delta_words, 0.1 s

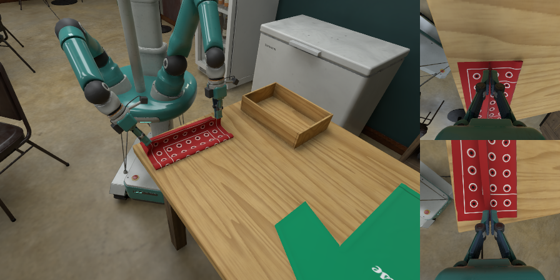R -215 611 650, 52 86 0, 51 -31 -80, 2. L 52 611 819, 10 98 -15, 53 -18 -83, 2. Camera 1470, 2 68 73, 100 -3 0

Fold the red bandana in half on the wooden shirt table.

R right 12 up 21 near 19 tipnear 6 tipright 4 open 3 L right 13 up 23 near 19 tipnear 4 tipright 2 close 2
